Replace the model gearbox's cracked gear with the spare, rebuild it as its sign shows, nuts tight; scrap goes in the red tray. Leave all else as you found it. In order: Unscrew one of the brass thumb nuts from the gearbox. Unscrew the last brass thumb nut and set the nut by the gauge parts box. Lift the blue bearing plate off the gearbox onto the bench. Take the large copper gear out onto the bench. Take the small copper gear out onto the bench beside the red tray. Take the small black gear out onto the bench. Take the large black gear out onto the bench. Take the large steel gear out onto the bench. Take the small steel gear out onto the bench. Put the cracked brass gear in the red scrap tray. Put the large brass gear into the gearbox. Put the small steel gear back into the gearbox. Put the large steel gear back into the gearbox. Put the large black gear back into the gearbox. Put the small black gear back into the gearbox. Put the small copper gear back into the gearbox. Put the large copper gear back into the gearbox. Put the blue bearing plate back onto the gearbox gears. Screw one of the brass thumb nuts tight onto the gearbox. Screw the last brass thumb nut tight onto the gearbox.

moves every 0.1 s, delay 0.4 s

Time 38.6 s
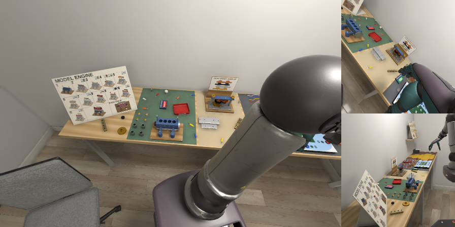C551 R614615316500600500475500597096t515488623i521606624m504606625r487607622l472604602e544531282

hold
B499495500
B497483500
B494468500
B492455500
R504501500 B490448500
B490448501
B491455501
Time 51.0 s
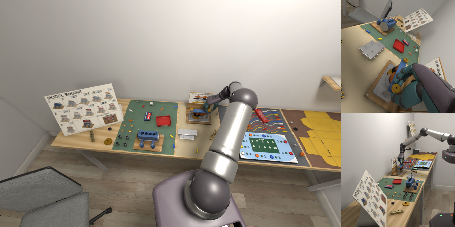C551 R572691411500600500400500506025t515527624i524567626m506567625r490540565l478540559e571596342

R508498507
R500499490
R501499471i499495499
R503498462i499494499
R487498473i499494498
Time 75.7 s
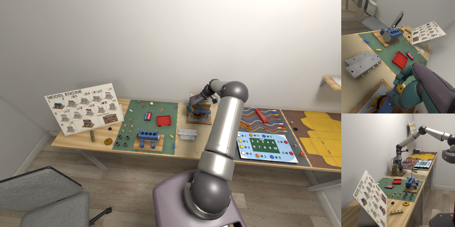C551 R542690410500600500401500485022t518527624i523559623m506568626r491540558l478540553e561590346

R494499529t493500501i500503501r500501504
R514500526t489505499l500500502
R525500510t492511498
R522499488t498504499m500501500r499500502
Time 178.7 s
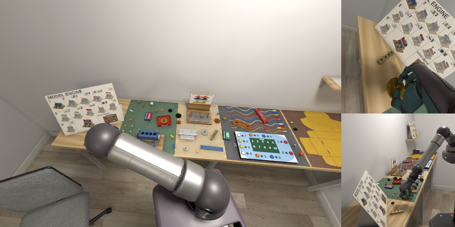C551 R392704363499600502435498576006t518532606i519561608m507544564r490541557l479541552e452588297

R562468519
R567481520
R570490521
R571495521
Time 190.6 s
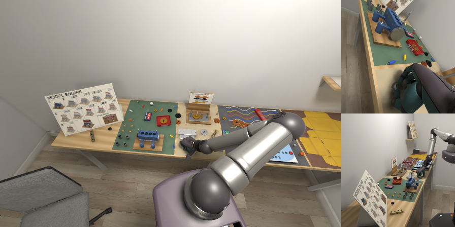C551 R525719349498600502435497576006t518532606i518562607m506543569r490540561l479540556e601600316

R501455502
R503446507m500501499r499501499l500501499
R505440513
R509443524
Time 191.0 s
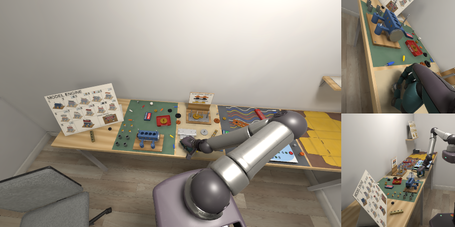C551 R525716349498600502435497576006t517532606i518562608m506543565r491540558l479540553e600597315

R514452537m500501499r500501499l500501499
R519466548
R523480557
R524490562
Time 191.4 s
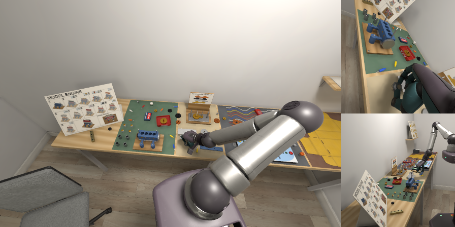C551 R526700351498600502435497576006t517532606i518562608m506544563r490541557l478541552e596579311

R525496564
R525498564
R526499564
R526499564e493518526
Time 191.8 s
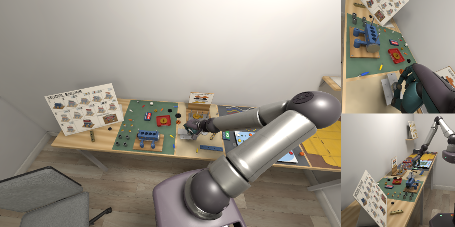C551 R532688365499600502435498576007t517532606i518562608m506545563r490542556l478542551e591567307

R526500563
R524500561
R522502556
R518507545
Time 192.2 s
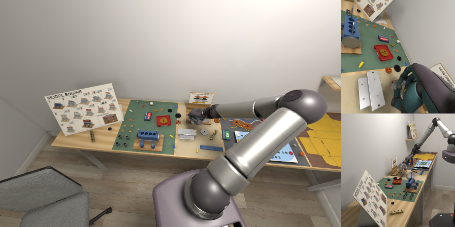C551 R540687385498600502435497576007t517532606i518562608m506545563r490542556l478542551e590571313

R512514530
R506515517
R503511507
hold
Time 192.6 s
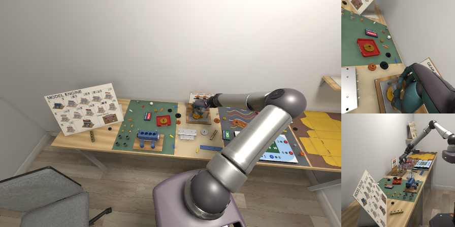C551 R548687405498600502435498576007t517532606i518562608m506545563r490542556l478542551e587578321

hold
hold
hold
R499501498
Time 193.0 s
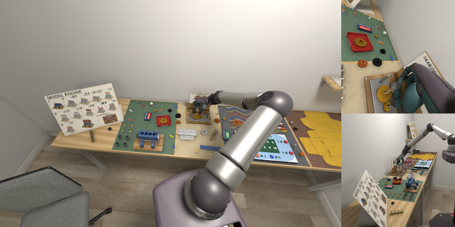C551 R551691413498600502435497576007t517532606i518562608m506545563r490542556l478542551e587585326

R499504498
R499507498
R500510499
R500514499
R500519499
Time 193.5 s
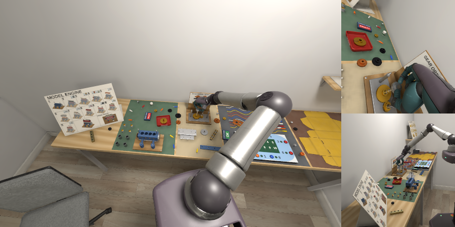C551 R551692414498600502435497576007t517532606i518562608m506545563r490542556l478542551e587586327

R499522499
R500523499
R499523498
R500522498
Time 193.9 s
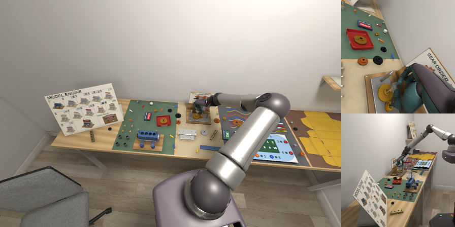C551 R551696414498600502435497576007t517532606i518562608m506545563r490542556l478542551e587588327

R499518499
R500513499t500506498i501494497r500501500
R499506499t500502499i500498499
Rt500499500i500501500r500499500
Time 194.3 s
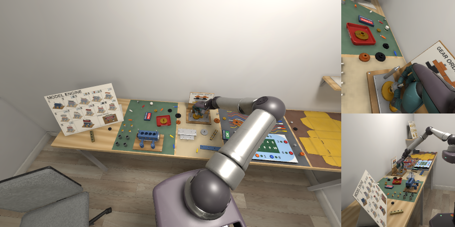C551 R551704414498600502435497576007t517532606i518562608m506545563r490542556l478542551e588594329

Rt500496501i499503500r500499500
Rt500494500i500505500
hold
Rt500498500i500503500m500500501r500500501l500500501
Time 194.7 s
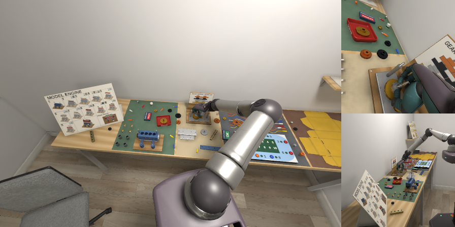C551 R551708414498600502435497576007t517532606i518562608m506545563r490543556l478542551e588598330

Rm500499505r500500503l500498503
R500498499m500498507r500499503l501498505
R500492499m500498508r500499506l500499503
R500482499m500500506r500499505l501498503
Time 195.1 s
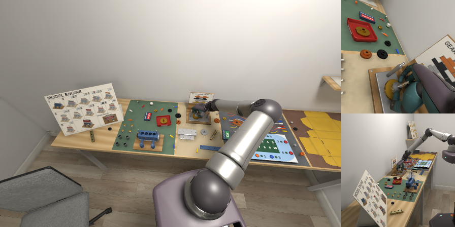C551 R551708414498600502435497576015t517526606i518567608m506545563r490542556l478542551e588598330

R499471499m500501504r500500504l501498503
R499461499r500500502l501499503
R502461490m500500501r500500502
R508467475l500500501
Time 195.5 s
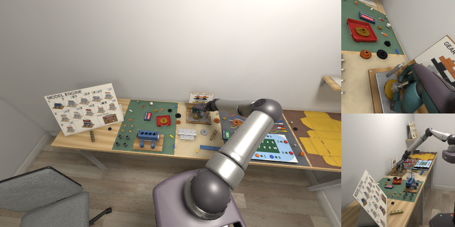C551 R551707414498600502435497576015t517526607i517568608m506543571r490541562l478540555e588598330

R515478458l500500501
R521488443
R522500437
R522514436
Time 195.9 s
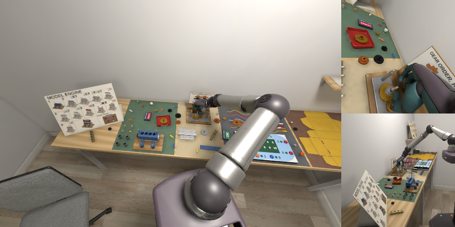C551 R552696412498600502435497576015t517526607i517568608m506544574r490540565l479539558e588589327

R518529445
R514543459
R508549473
R504546485
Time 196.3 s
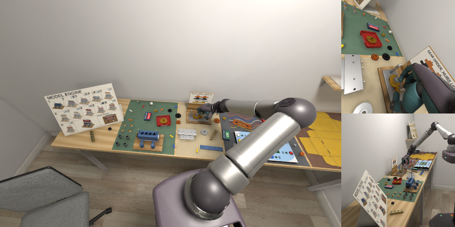C551 R558692396499600502435497576015t517526607i517568608m506544574r490540566l479539559e595582315

R501534493
R500520496
R500508498
hold
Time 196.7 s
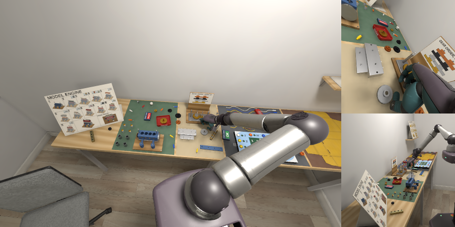C551 R562706383498600502435497576015t517526607i517568608m506544574r490540566l479539559e603589306

hold
hold
R499505499
R498511499
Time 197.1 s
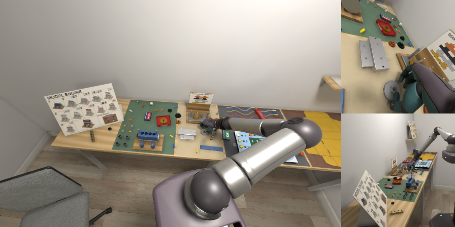C551 R563712382498600502435497576015t517526607i517568608m506544574r490540566l479539559e605597306

R498515499
R499515499
R499511499
R500507499t500505500i500495500
hold
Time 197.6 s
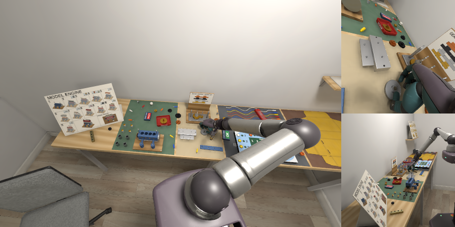C551 R563715382498600502435497576015t517526607i517568608m506544574r490540566l479539559e605598307

Ri500494500
R499501499t500497500i501495500
Ri501495500
Rt500502498i500497498
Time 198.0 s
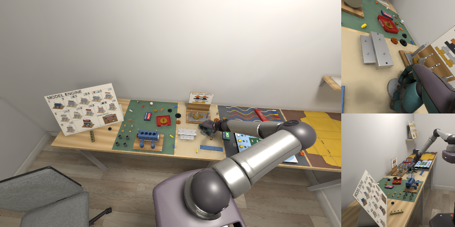C551 R563718382498600502435497576011t517528607i517565608m506544574r490540566l479539559e606602307

Rt501508497i501495497m500500497r500500497l500501498
Rt501512495i501493495l501500497
Rt501509497m500500497r500500497l501501497
Rt501510496i502489495m500500497r500500497l501501498
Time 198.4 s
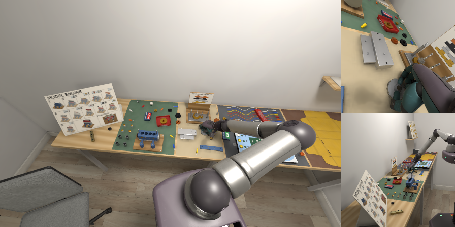C551 R563718382498600502435497576010t517527606i518560608m506543574r490540566l479539559e606602308

Rm500500497l500500498
R499498499m500500497r500500497l500500498
R499495499
R500488499m500500497r500501497l500501498
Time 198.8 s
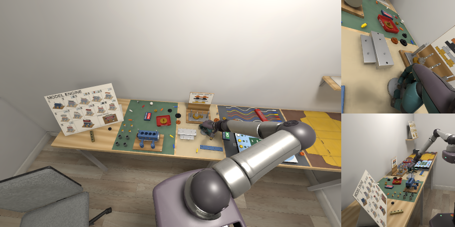C551 R563719382498600502435497576006t518531606i518561607m506544570r490540562l479540556e606602308

R500478499
R499466500m500500497l500501498
R499453502m500501498r499501498
R499444509
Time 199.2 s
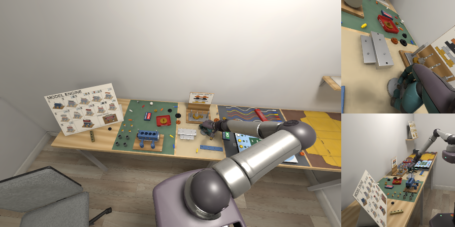C551 R562718382498600502435497576006t518531606i518561608m507544567r491540559l479540554e606602307

R498440520
R497447534
R496460549
R495476557
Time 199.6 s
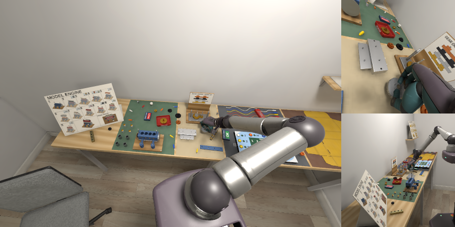C551 R562707382498600502435497576006t519531606i518561608m507544564r490542557l478541552e605594306

R495488560
R496497553
R497503541
R498505526
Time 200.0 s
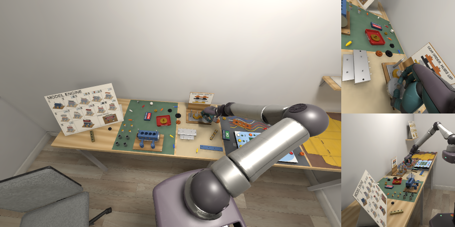C551 R562691394498600502435497576007t519531606i518561608m507545563r490542556l478541551e599582309

R498504513
R499502505
hold
hold
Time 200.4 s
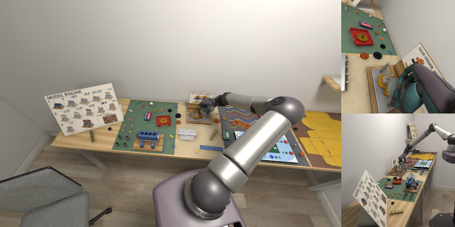C551 R561691410498600502435498576007t519531606i518561608m507545563r490542556l478541551e593586320

hold
R500501499
R500503500
R500507500
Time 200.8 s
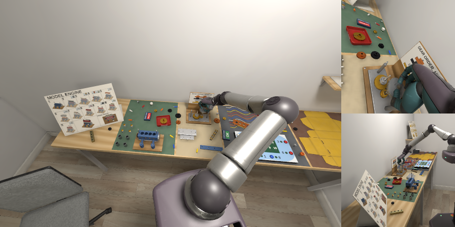C551 R561692413498600502435497576007t519531606i518561608m507545563r490542556l478541551e591588323

R500510499t499509496m500501499r500501499l500501499
R500514499
R500518498
R499521498
R499523499
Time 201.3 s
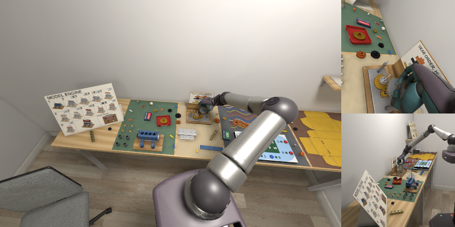C551 R561693413498600502435497576007t519531606i518561608m507545563r490542556l478541551e592589323

R499523499
R499522499
R499518499
R500513499t500507497i502491495
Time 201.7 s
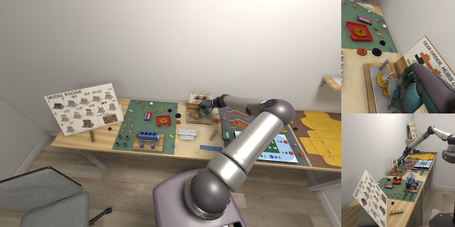C551 R561698413498600502435497576007t518532606i518561608m506546562r490543555l478542551e592593324

R500506499t500502499i501497499
R500501499t500499500i500501500
Rt500496500i499503500
Rt499495500i499505500
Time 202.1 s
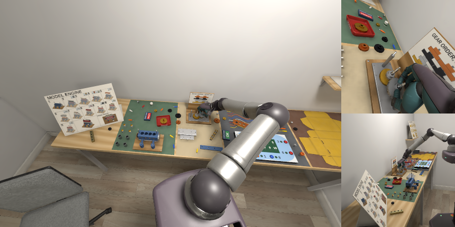C551 R561706413498600502435497576007t518531606i518561608m506546562r490543555l478542550e593599326

Rt499494500i499506499m500499505r500499504l500498504
Rt500498500i500504500m500499506l500499503
Ri500501500m500500506r500498507l501498506
Rm500500506r500499504l501500503
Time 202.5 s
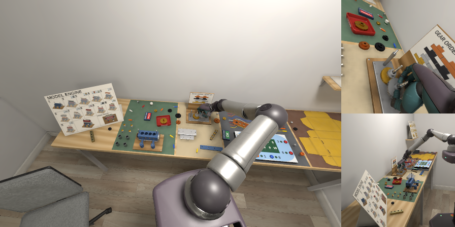C551 R561708413498600502435497576010t518530607i518563608m506546562r490543555l478542550e593601326

Rt500501500m500499505l500500503
Rm500499504r500500502l500500502
R499499498r500500502
Rr500500502
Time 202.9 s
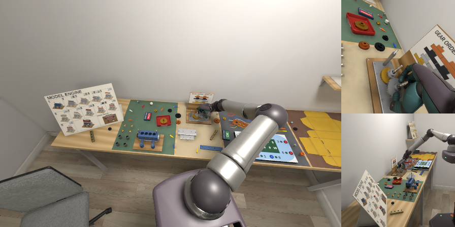C551 R561708413498600502435497576016t517525607i517568608m506545568r490541560l478540555e593601326

Rr500500502l500500501
hold
hold
R499488499l501499501
R499476499
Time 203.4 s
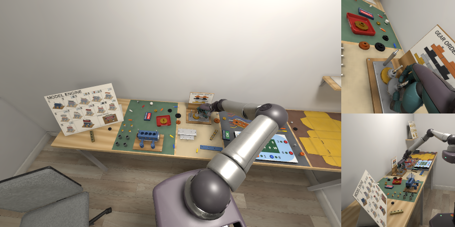C551 R561708413498600502435497576014t517526607i517568608m506544574r490540565l478540558e593600326

R499464499
R496459499
R482463501
R466472504
R447483507
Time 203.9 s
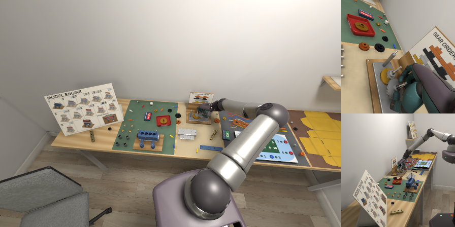C551 R561705413498600502435497576014t517526607i517568608m506544574r490540566l479539560e593598325

R436492509
R429496510
R428500510
R430510509
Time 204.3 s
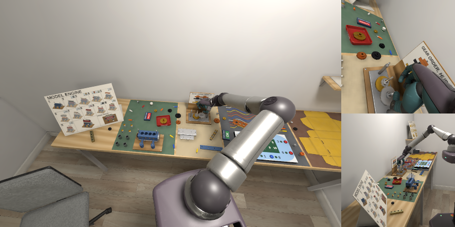C551 R557693414498600502435497576014t517526607i517568608m506544574r490540566l479539560e590589325

R435521509
R449537507
R464547505
R480548501
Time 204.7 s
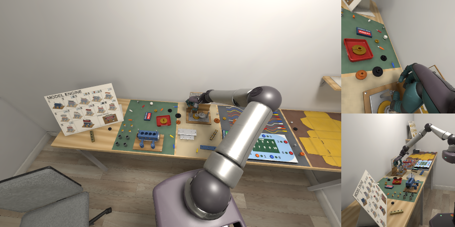C551 R536692417498600502435497576014t517526607i517568608m506544574r490540566l479539560e579584333

R491540500
R497526499
R499513499
hold
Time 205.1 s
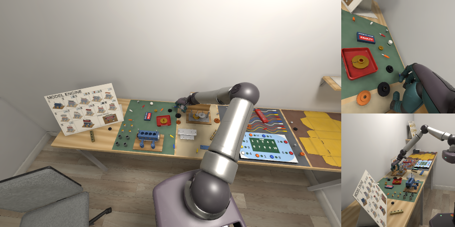C551 R518701420498600502435498576014t517526607i517568608m506544574r490540566l479539560e568590342

hold
R500500499
hold
hold
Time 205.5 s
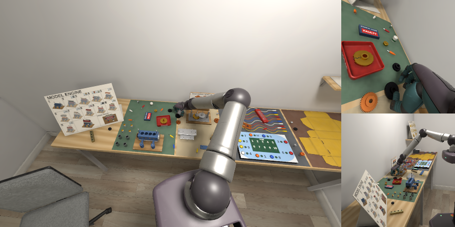C551 R516712420498600502435497576014t517526607i517568608m506544574r490540566l479539560e567598345

hold
R501499499
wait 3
R500505500
R500511500
R500515500
R500515499
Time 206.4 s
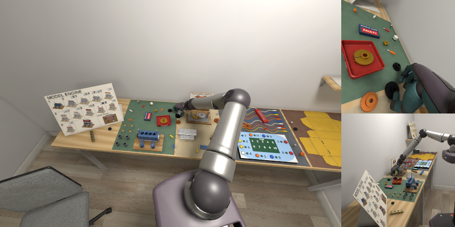C551 R516712420498600502435497576014t517526607i517568608m506544574r490540566l479539560e567599345

R500512499
R500507499t500505500i500495500
hold
R499501499i501494500
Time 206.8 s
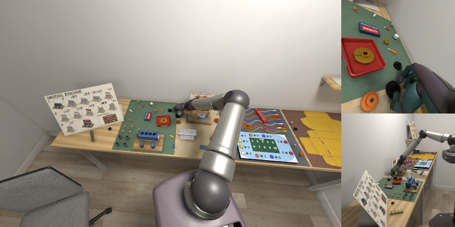C551 R516715421498600502435497576014t517526607i517568608m506544574r490540566l479539560e567601346

Rt500497500i501495500
Ri500497500
Rt500501498i500497498l500500499
Rt501507497i501496497m500500497r500500497l500500497
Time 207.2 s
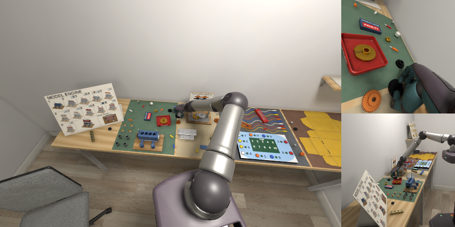C551 R516718421498600502435497576009t517530607i518564608m507544574r490540566l479539560e567604346

Rt501510496i501494496l501500497
Rt501508498m500500497r500500497
Rt501508497i502491496m500500497r500500497l501501497
R500500499i502490496m500500497
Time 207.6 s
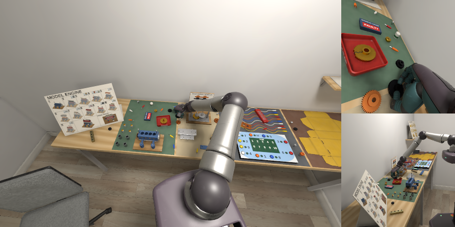C551 R516718421498600502435497576009t517528606i518560608m507544574r490540566l479539560e567604346

R500498499m500500497r500500497l500500498
R500495499m500500497r500500497l500500498
R500489499
R500480499m500500497r500501498l500501498
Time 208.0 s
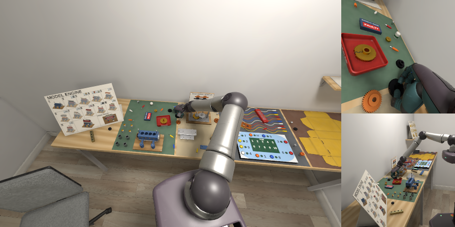C551 R516718421498600502435497576006t518531606i518561607m507544570r490540562l479539556e567604346

R501469499
R503458499
R507449498m500501498r499501499l500501499
R515444496
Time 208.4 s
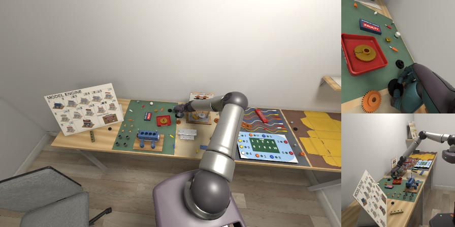C551 R516717420498600502435497576006t518531606i518561608m507544566r490540559l479540553e567603346

R526447494
R539456491r500501499
R550470489e528481474
R558483488
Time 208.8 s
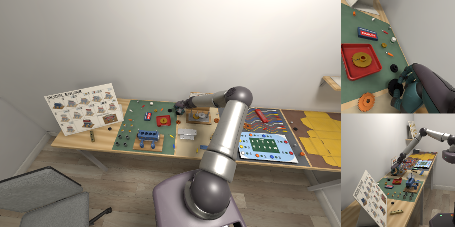C551 R517706420498600502435497576006t518531606i518561608m507544564r490541557l479541552e567594344

R559492488
R556497488
R547501489
R535505492
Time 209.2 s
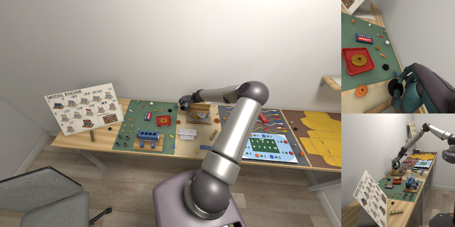C551 R527691418499600502435497576007t518531606i518561608m507545563r490542556l478542551e573583336

R523506494
R512505497
R505502498
hold
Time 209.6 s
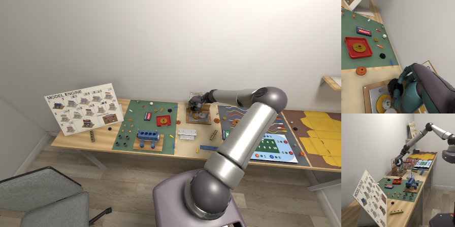C551 R545690415498600502435497576007t518531606i518561608m507545563r490542556l478541551e583583328

hold
hold
hold
hold
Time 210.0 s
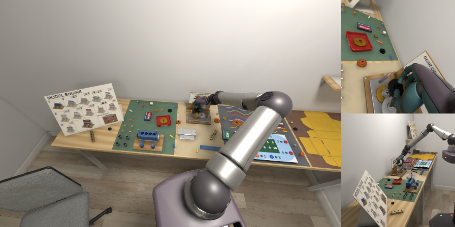C551 R551692414498600502435497576007t518531606i518561608m507545563r490542556l478541551e587586326

R499499498
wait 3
R499501499
R499504500
R499507500
R499510500
R500514499
R500518499
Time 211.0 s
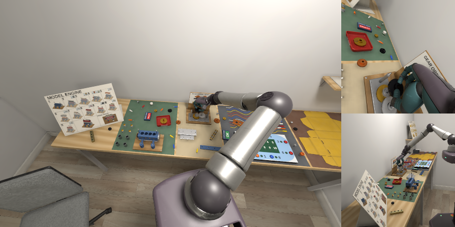C551 R551692414498600502435497576007t518531606i518561608m507545563r490542556l478541551e587586326

R500522499
R500522499
R499518498
R499512499t500506497i501492496
